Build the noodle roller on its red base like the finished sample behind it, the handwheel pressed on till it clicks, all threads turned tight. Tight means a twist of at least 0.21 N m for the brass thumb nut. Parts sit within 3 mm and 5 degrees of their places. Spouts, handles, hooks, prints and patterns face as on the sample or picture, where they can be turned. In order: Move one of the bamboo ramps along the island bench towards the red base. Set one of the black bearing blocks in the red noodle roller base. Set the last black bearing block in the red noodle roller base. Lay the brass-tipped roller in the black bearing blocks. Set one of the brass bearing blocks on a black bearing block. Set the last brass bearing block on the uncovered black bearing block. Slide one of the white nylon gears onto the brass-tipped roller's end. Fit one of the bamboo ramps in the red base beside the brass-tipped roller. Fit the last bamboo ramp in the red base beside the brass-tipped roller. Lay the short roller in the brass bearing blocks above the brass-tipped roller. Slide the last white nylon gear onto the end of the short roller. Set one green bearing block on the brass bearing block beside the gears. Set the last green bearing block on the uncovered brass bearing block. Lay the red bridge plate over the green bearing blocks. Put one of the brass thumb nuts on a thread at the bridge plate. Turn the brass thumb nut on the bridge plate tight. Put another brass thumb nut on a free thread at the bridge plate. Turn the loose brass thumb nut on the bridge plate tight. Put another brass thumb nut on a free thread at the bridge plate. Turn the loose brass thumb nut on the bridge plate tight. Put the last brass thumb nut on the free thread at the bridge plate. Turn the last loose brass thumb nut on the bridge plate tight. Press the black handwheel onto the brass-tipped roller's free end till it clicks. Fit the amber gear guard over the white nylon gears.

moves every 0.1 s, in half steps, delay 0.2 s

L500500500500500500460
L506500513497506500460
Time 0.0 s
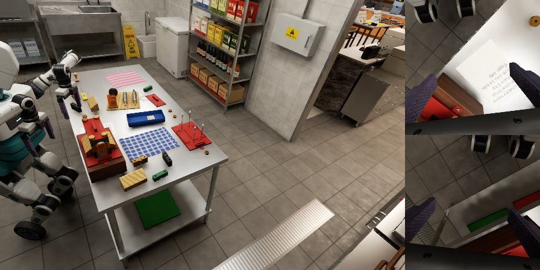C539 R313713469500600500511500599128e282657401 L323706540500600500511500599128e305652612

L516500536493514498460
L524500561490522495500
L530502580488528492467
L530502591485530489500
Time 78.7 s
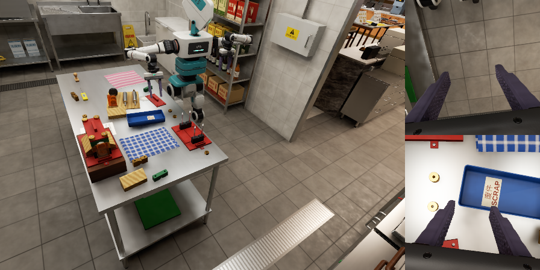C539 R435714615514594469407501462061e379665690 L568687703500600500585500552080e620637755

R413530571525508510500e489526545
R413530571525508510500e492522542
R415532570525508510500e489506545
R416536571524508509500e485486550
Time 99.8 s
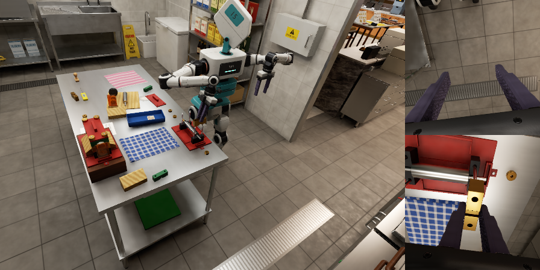C539 R515704536476595481551496414024e460657567 L626687608500600500585500552080e677637660

R498508501
R498508501
R498506501
R501506502
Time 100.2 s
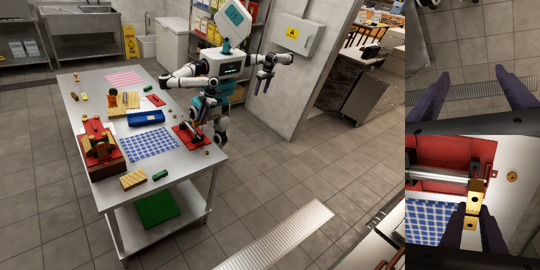C539 R515706536476595481551496414024e460658567 L626687608500600500585500552080e677637660

R501506502
R501508502
R500508500
R500506500
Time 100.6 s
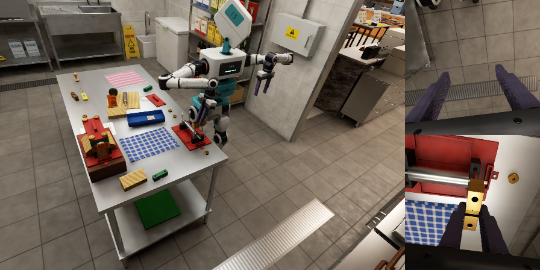C539 R515709536476595481551496414024e459659567 L626687608500600500585500552080e677637660

hold
hold
R503506500501500504500
R506522500504500510500
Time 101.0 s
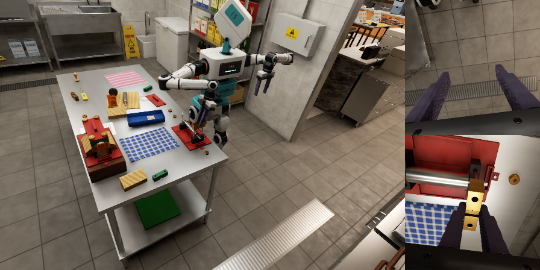C539 R515711536476595481551496414024e459659567 L626687608500600500585500552080e677637660

R504542499502500509500
R503556500
R501558502
R501550502
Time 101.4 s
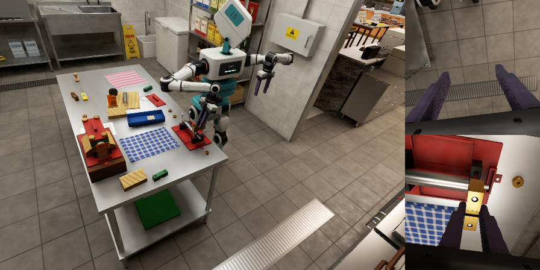C539 R515718536471594483551500414024e462662566 L626687608500600500585500552080e677637660

R501534502
R501520502
hold
R501498502
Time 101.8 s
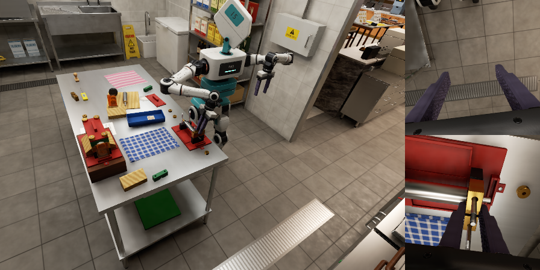C539 R515729536472594483551500414024e461664566 L626687608500600500585500552080e677637660

hold
hold
R501496502
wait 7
R500500500500500500512
hold
hold
hold
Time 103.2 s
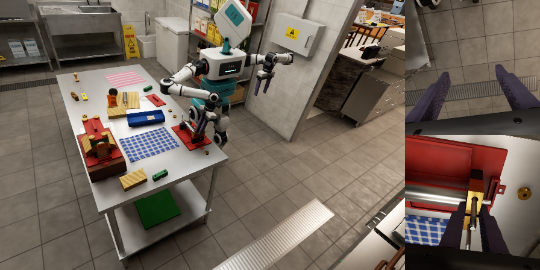C539 R515729536472594483551500414025e462665566 L626687608500600500585500552080e677637660

hold
hold
R500472500
R498442501
R496416501500504500500
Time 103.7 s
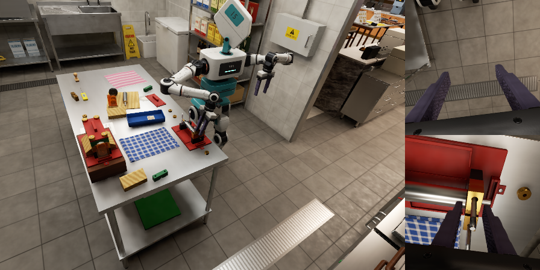C539 R515727536472594483551500414036e462664566 L626687608500600500585500552080e677637660

R487404498500508497540
R457418493503524492540
R424442490505540485540
R406460487503548479540
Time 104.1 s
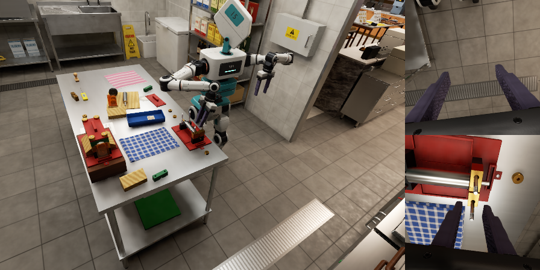C539 R511708535473595486544499410036e459659568 L626687608500600500585500552080e677637660

R402472485501550477540
R400478487497550476540
R399480488493548477500
R399480491493548480500
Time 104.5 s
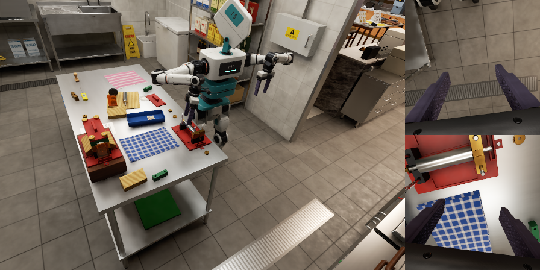C539 R490701532487599494507495400116e444656583 L626687608500600500585500552080e677637660

R397480492496548480500
R397480495498548483500e473500554
R394482498499546487500e480506544
R394484500499548490500
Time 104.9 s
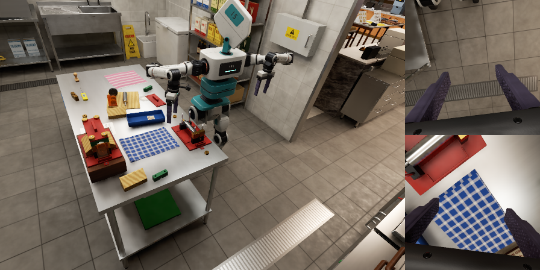C539 R467697530501600493469494405116e435655598 L626687608500600500585500552080e677637660

R395486502499548490500
R394486503497548487500
R394486503492548488500e489490536
R394486503489550491500
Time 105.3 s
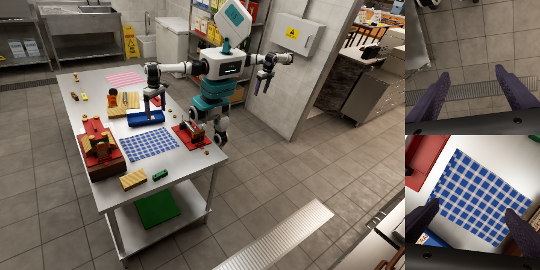C539 R446694530507599492440498420116e432655604 L626687608500600500585500552080e677637660

R392488504486552491500
R391488506485552492500
R391488506483552493500
R389490507482554495500
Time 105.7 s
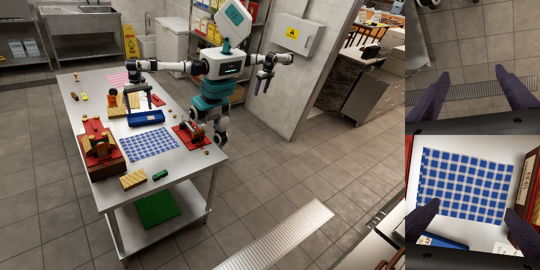C539 R422691531511597479414499449116e430654612 L626687608500600500585500552080e677637660

R389492507479556497500e494508529
R386492507477558499500e495510528
R385494508477558501500e496508525
R383496510479560503500e499512523
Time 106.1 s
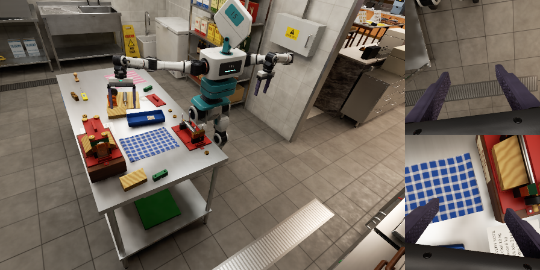C539 R394688533501592460400499495116e429655620 L626687608500600500585500552080e677637660

R383500512478562506500
R386512513478562509500
R390526514478560511500
R404550512482552513500
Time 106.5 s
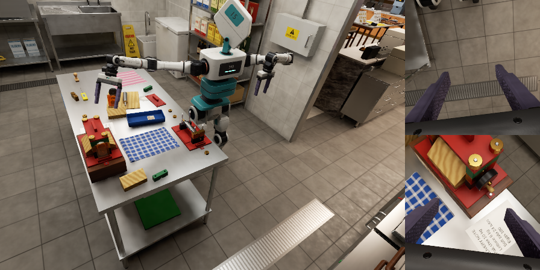C539 R368689536477584451409499541116e428657624 L626687608500600500585500552080e677637660

R421568511486544512500e499536508
R443568508491534508500e503532503
R461554505492524507500
R481530503
